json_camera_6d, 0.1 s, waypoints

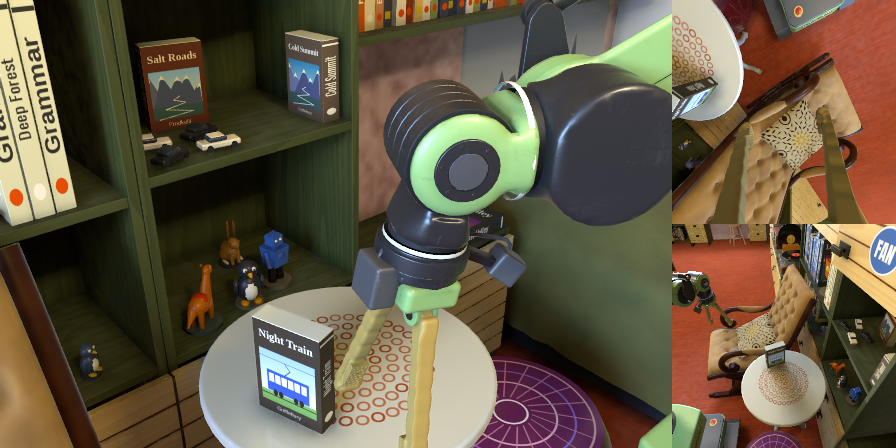R 36 170 563, -16 88 46, 43 48 -77, 96. Camera 1300, -1 -89 -45
{"arm": {"position": [0.036, 0.170, 0.563], "rotation": [0.890, -0.072, 0.449, 0.427, 0.477, -0.768], "gripper": 0.096}}

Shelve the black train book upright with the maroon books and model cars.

{"arm": {"position": [0.025, 0.176, 0.590], "rotation": [0.913, 0.064, 0.404, 0.310, 0.535, -0.786], "gripper": 0.096}}
